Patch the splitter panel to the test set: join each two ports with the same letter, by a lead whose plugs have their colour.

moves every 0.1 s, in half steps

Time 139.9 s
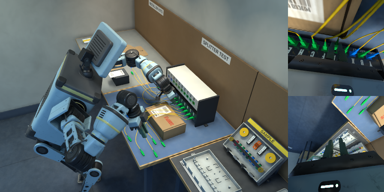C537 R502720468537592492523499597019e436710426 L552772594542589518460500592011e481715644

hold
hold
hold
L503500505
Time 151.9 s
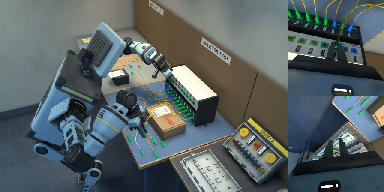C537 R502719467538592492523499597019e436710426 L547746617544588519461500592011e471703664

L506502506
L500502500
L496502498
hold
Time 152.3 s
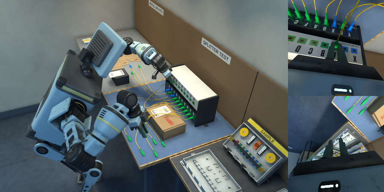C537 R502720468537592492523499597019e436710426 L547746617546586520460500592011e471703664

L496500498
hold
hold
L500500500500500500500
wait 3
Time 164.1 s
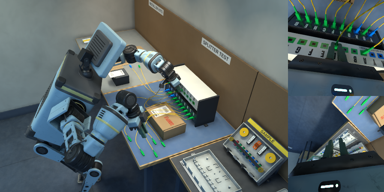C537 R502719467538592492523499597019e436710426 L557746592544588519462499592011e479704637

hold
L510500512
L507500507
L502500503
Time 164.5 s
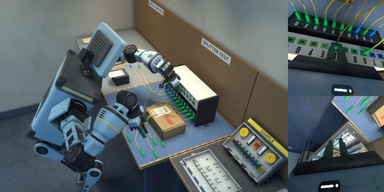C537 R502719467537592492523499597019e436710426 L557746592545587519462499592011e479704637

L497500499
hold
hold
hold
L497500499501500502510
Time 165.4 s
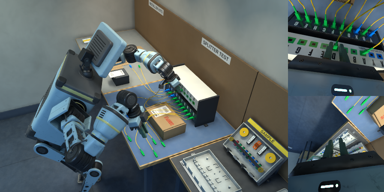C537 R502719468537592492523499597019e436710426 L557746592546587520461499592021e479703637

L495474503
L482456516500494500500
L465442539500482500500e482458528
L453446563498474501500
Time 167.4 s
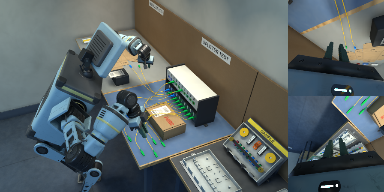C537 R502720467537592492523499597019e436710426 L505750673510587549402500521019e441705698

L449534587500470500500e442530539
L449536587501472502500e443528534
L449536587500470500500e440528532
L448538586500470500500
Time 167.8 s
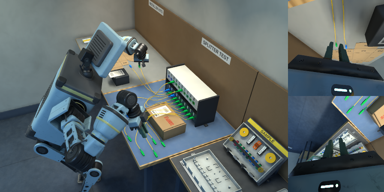C537 R502720467537592492523499597019e436710426 L494758692499587549400500498019e428712706

L448538586500470500500
L449538587501470502500
L451538586501472502500
L451540583500472500500
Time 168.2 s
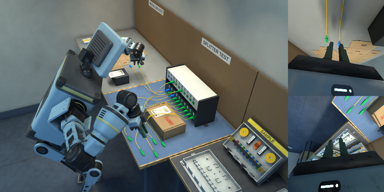C537 R502719468537592492523499597019e436710426 L484765709489587548402499479019e416719710

L451540583502472499500
L454536577502476499500
L461530565500484500500
L473522546500492500500
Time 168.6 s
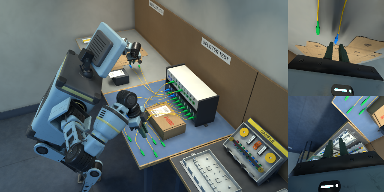C537 R502719468537592492523499597019e436710426 L473774727480587545408500460019e407724712

L486512526
L495504510
hold
hold
hold
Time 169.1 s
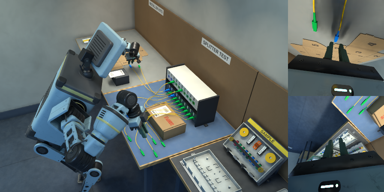C537 R502720468537592492523499597019e436710426 L471776731480587545409500459019e405725712

L500512500
L502522499
L503528501
L501528502503500501500
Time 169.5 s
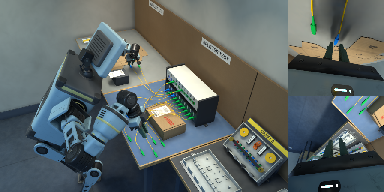C537 R502719468537592492523499597019e436710426 L471779731479587545409500459019e406726712

L500526500
L502520499500500500500
L502512499
L500506500
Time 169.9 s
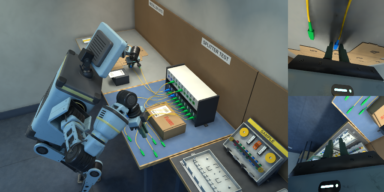C537 R502719468537592492523499597019e436710426 L471784731479586546409500459019e406726712

hold
L500504500500500500481
hold
hold
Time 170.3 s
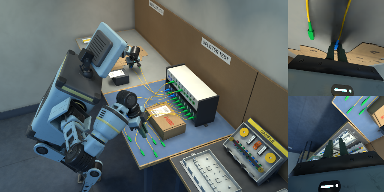C537 R502720467537592492523499597019e436710426 L471784731479586546409500459011e406726712

hold
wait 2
L507494486
L517482468498504501500
L531470445498518501500
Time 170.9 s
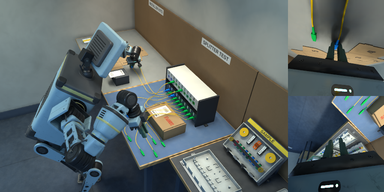C537 R502719468537592492523499597019e436710426 L473782728480586546408500460011e408725712

Re500502500 L542466425500532500500e526480495
L550466415500538500500
L551466413499538498500
L550468411499538498500
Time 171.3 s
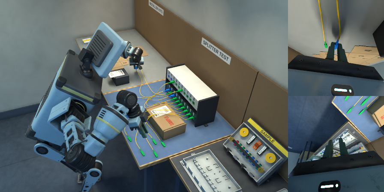C537 R502719467537592492523499597019e436710426 L484774708494586550401500488011e415721710

L551470413500538500500
L551470413498538501500
L552470410498538501500e552470481
L552472410500538500500e554468477
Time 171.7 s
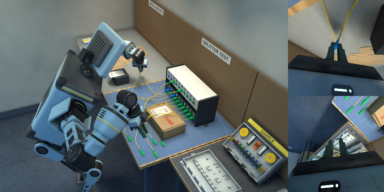C537 R502719468537592492523499597019e436710426 L495767689508587549402500517011e426716707

L552472410500538500500e555470474
L551472413500538500500e553470471
L551472413499538498500e552470467
L551472413499538498500e549474466
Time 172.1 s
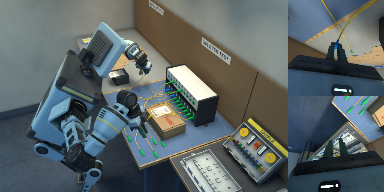C537 R502720468537592492523499597019e436710426 L506761669523586545411500545011e438709700

L553470412499538498500e550476463
L553472412500538500500e551474458
L553472412500538500500
L553472412500538500500
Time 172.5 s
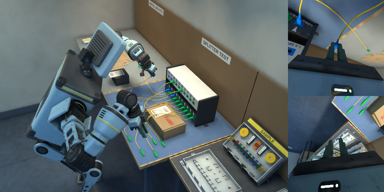C537 R502719468537592492523499597019e436710426 L518755650534586537427500568011e450703691

L551472413498538501500
L551472413497538499500
L553474416499538498500
L551476424500536500500e535488454
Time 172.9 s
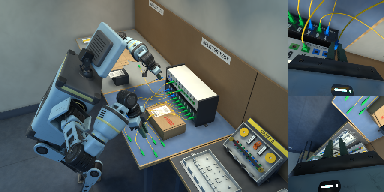C537 R502719468537592492523499597019e436710426 L528750634542587527446500584011e459701681

L548480434500530500500e528486458
L541484457499518498500
L534490476499508498500
L522496493
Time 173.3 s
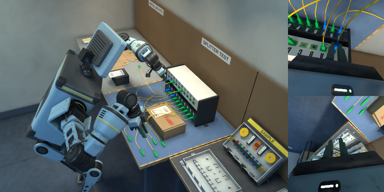C537 R502720468537592492523499597019e436710426 L537746623545587520460500592011e464699673

L512498500
L504500502
hold
hold
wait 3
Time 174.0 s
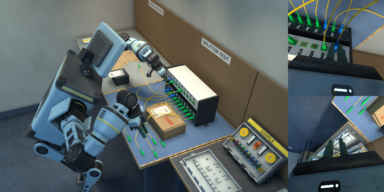C537 R502719468537592492523499597019e436710426 L538746624546587520459500591011e465699673

L507500503502502499500
L514500503
L515502505
L513500506499500498500
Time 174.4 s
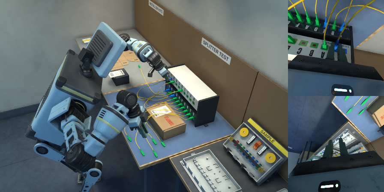C537 R502720467537592492523499597019e436710426 L541746624546586520460500592011e465699672

L513500506
L514500507
L515500509
L516500511
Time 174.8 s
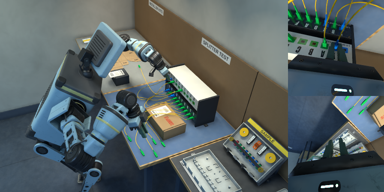C537 R502719467537592492523499597019e436710426 L543746625546587519461501592011e466700672

L518500513
L519502514
L516502514
hold
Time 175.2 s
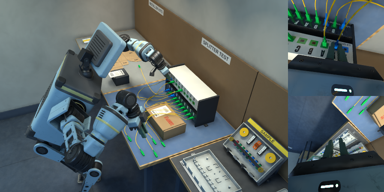C537 R502719467538592492523499597019e436710426 L544746625546587519461501592011e466700672

L515502512
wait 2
L510500508
L505500504
L500500500
L495500496
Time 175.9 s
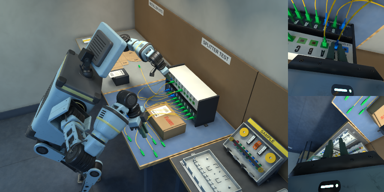C537 R502720468537592492523499597019e436710426 L544746625547586519460501592011e466700672

hold
hold
hold
L499498498500500500500
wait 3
L500500500
hold
hold
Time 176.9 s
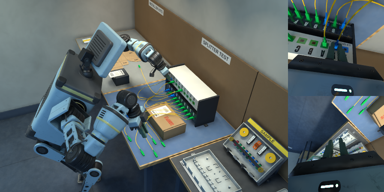C537 R502719468537592492523499597019e436710426 L544746625547586520460501592011e466700672

hold
L500500500500500500510
L500500500500500500508
hold
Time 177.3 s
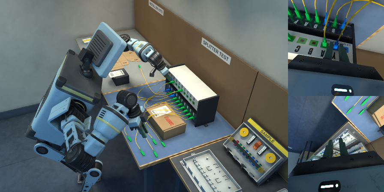C537 R502720468537592492523499597019e436710426 L544746625547586520460501592019e466700672

hold
L497496499
L488480496
L476462499499496503500
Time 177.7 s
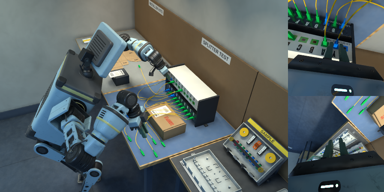C537 R502720468537592492523499597019e436710426 L542743625547586520460501592019e465699672

L459444517499482503500
L443440541498470501500
L436458567500464500500
L436484586501462502500
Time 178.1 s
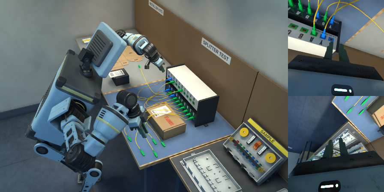C537 R502719467537592492523499597019e436710426 L530733636541586529441501581019e459694677

L441506597501462502500
L446520601500462500500e450510556
L449530602498462501500
L452534600499462503500
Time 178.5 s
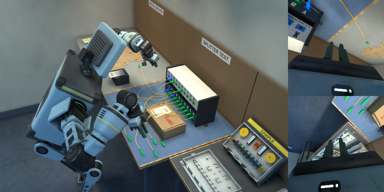C537 R502719468537592492523499597019e436710426 L518738657531587539421501561019e449697689

L455538597501462502500
L457542596501462502500
L457544596501464502500
L458546598500464500500e453528535
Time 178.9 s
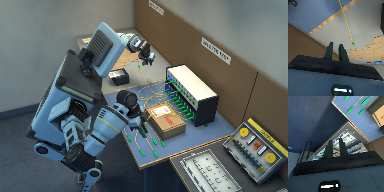C537 R502720468537592492523499597019e436710426 L509747678518587546407500536019e439704699

L460546597500462500500
L463546595500462500500
L465550594500464500500
L465552594500464500500
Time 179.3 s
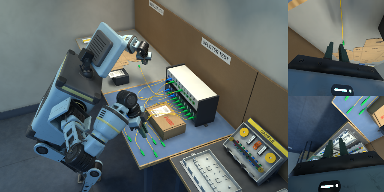C537 R502719468537592492523499597019e436710426 L501757699505587549400501509019e429711705

L464552592499464503500
L466552591501464502500
L467552590500464500500
L468552587500468500500e477514508
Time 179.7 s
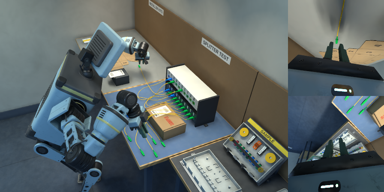C537 R502719468537592492523499597019e436710426 L493769719491587548402500482019e423717708

L472544575500476500500
L480534558502484499500
L488522536502492499500
L495510518
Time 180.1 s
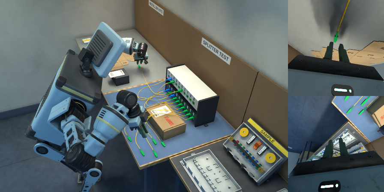C537 R502719468537592492523499597019e436710426 L489775730486587547404500472019e421719709

L499502506500500500500
hold
hold
L502502499
L501510502
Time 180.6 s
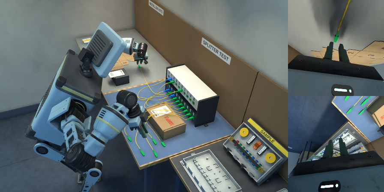C537 R502720468537592492523499597019e436710426 L489776730486587547404500472019e420720709

L500522504
L500530504
L502530503500498500500
L501526502
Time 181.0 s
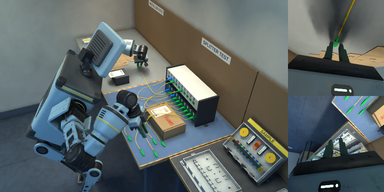C537 R502719468537592492523499597019e436710426 L490782731485587547404500471019e422721709

L500520500
L500512500
L500506500
L500506500
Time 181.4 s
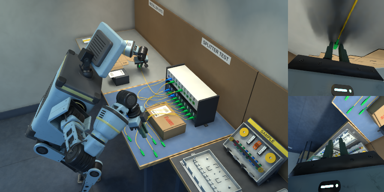C537 R502719467537592492523499597019e436710426 L490784731486587547404500471019e422721709

L500506500500500500481
hold
hold
hold
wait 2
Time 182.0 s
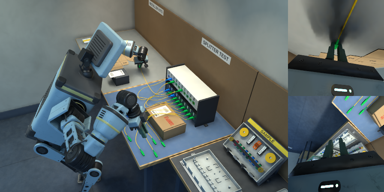C537 R502720467537592492523499597019e436710426 L489784731485587548404500471011e422721709

L506492487500502500500
L512476471500504500500
L522458445500514500500
L530448424500524500500
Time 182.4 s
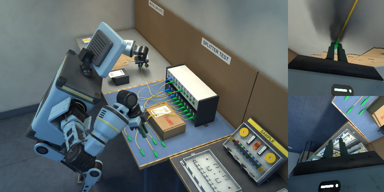C537 R502720468537592492523499597019e436710426 L491780727487587548404500473011e423720708

L537444412500530500500e524474489
L538446411498532501500e527470487
L537448412498532501500e531472485
L537452410500530500500e534474483
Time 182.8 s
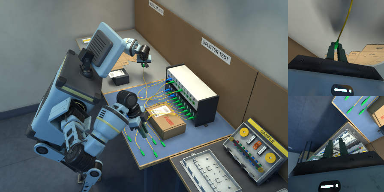C537 R502720468537592492523499597019e436710426 L500767705499587550400500499011e428714706

L537452410500530500500e541474479
L539454409500532500500e543472475
L539454409498532501500e541466471
L539454406498532501500
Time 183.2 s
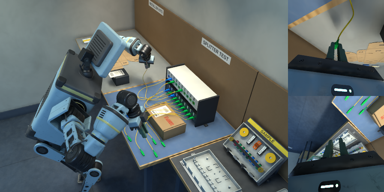C537 R502720468537592492523499597019e436710426 L508757686511587549403500522011e437708701

L539456406500532500500
L539458406500532500500
L539462406500532500500
L541464405500532500500
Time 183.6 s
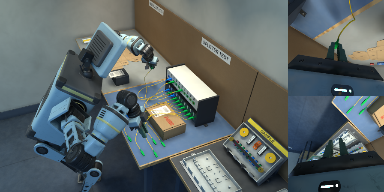C537 R502719468537592492523499597019e436710426 L517748665522587545411499545011e447702692

L542466402500534500500e544470450
L542466402499534498500e542470447
L541470400499532498500
L541474400500532500500
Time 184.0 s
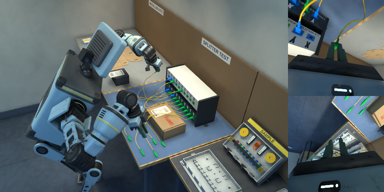C537 R502720468537592492523499597019e436710426 L526741644532587538425499566011e457696681

L543478401500532500500
L545484400500532500500
L545496400500532500500
L546506402499532498500e536500437
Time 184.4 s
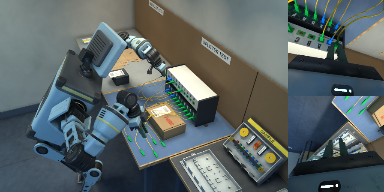C537 R502719468537592492523499597019e436710426 L534737625539587531440498580011e466694667

L544522417499530498500e531506445
L539532435499526498500
L533538462500516500500
L525534484
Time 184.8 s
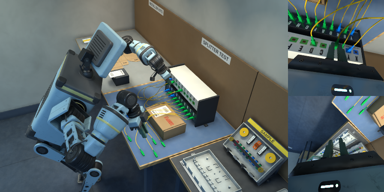C537 R502720467537592492523499597019e436710426 L544743607545587522458499591011e472697657

L515520498500502500500
L508506502
hold
hold
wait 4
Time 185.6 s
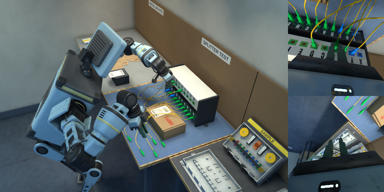C537 R502719468537592492523499597019e436710426 L546746607545587521459499591011e473699656

L507502503499500498500
L512502507499498498500
L514502507
L512500504
